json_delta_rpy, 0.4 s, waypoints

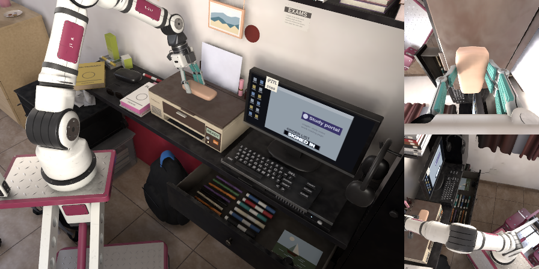R 637 -426 976, -20 -30 -93, 72 -69 6, 58. Camera -439 -360 1675, 74 -7 -67, -9 -100 1

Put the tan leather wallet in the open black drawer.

{"arm": {"position": {"x": -148.8, "y": -18.5, "z": 8.4}, "rotation": {"roll": 0.0, "pitch": -2.1, "yaw": 2.2}, "grip": 0.40}}
